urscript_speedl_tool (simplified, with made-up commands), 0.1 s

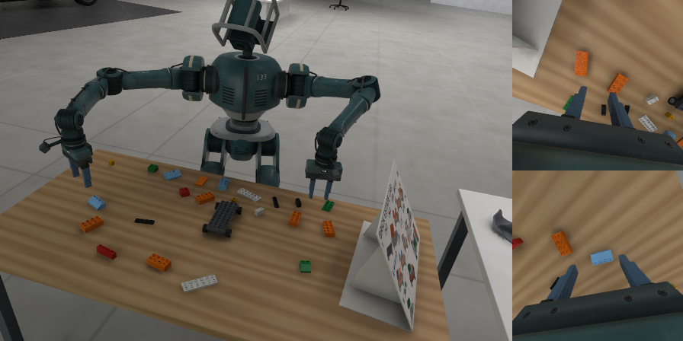R -521 701 1077, 2 100 0, -72 1 69, 76. L 261 700 1064, 0 100 0, -100 0 5, 40. Base. Camera 828, 4 50 86, 100 -7 0

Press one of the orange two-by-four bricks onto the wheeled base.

right: speedl(in_tool([0.002, 0.002, 0.019, 0.00, 0.00, 0.00]), a=5)
right: rq_move(79)
left: speedl(in_tool([0.000, 0.000, 0.020, 0.00, 0.00, 0.00]), a=5)
left: rq_move(163)
set_base([0.000, 0.000, 0.00])
